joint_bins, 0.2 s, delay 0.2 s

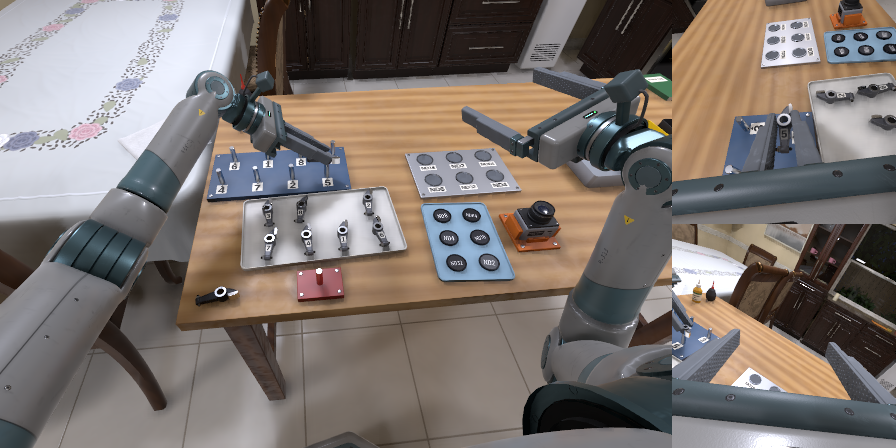R joints 13 28 38 144 -131 86 -15, 543 -448 266, 98 6 -19, 11 -95 28, 128. L joints 63 -1 -44 56 -97 77 -58, 716 -180 80, -9 -78 -62, -99 11 0, 21. Torso joints 636. Camera 129 -25 557, 61 -19 -77, -30 -95 0

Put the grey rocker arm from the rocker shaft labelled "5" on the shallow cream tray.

128 128 128 128 128 128 128 255 113 135 127 163 118 128 148 0 128
